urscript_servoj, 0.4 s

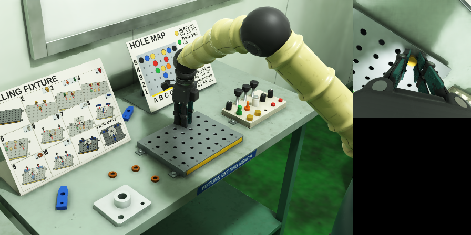R joints 136 -12 -37 99 41 -55 -40, 739 -431 47, 1 0 -100, -16 -99 0, 20. Torso joints 481. Camera 290 883 913, 29 -80 -53, -93 -36 3
servoj([2.3758, -0.2007, -0.6481, 1.7269, 0.7149, -0.9586, -0.6930])
rq_move(210)
set_torso([0.481])

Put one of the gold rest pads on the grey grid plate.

servoj([2.3763, -0.2000, -0.6470, 1.7281, 0.7151, -0.9570, -0.6935])
rq_move(176)
